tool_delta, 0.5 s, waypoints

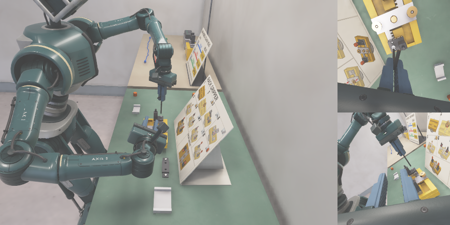R -39 472 696, 5 3 100, 93 37 -6, 24. L -7 516 955, -1 100 -1, -84 -1 55, 4. Base. Camera 705, 2 53 85, 100 -5 0

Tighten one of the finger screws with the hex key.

R500500500 L501501507502497422496
